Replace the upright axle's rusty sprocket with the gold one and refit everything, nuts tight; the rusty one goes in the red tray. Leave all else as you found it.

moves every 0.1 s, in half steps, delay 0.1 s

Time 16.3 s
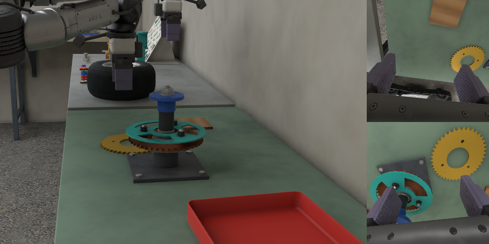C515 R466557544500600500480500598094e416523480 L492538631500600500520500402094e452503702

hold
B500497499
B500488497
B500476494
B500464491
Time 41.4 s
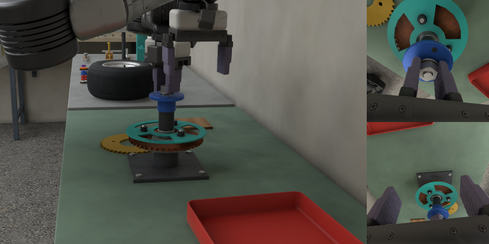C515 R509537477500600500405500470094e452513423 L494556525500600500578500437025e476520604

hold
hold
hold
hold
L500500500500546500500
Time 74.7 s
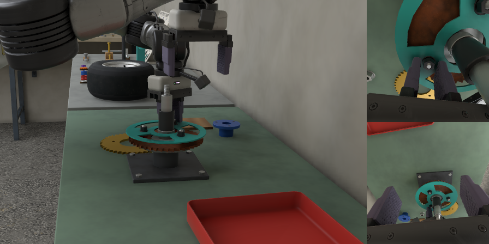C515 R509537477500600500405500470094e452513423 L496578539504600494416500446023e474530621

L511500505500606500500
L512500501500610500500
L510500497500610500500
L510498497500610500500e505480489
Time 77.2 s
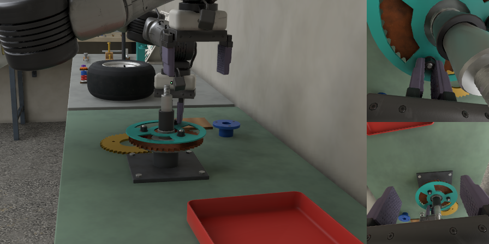C515 R509537477500600500405500470094e452513423 L498578540501600493401500488014e474529621

L491500495500398500510e498508498
L494500497500438500509
L498500498500478500500
hold
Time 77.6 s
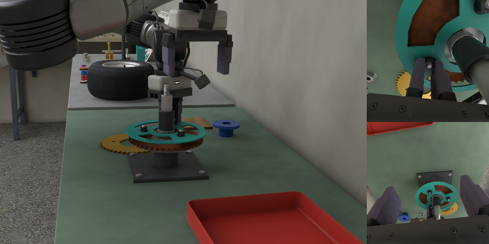C515 R509537477500600500405500470094e452513423 L496578539504600495425500434022e474530621

L500500500500508500500
L504500502500546500500
L509500505500588500500
L511500505500606500500
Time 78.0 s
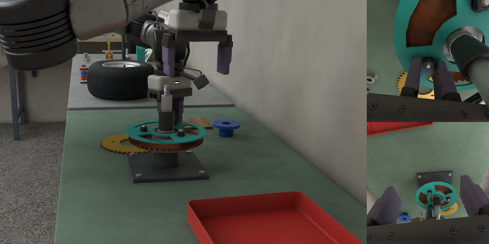C515 R509537477500600500405500470094e452513423 L496578539503600494411500454023e474529621

L512500503500610500500
L512500497500610500500
L510500495500610500500e505484487
L510500495500610500500e506482481
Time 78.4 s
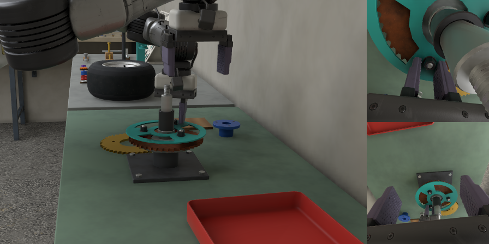C515 R509537477500600500405500470094e452513423 L499578539497600493406500535023e475526620

L510500495500610500500e504482483
L507498491500610500500
L503500490500604500484
L501500494500564500500
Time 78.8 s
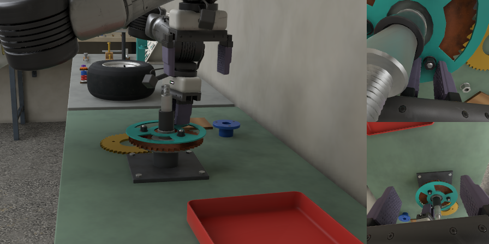C515 R509537477500600500405500470094e452513423 L501578538493600497463500593023e476524615

L500500498500522500500
hold
hold
hold
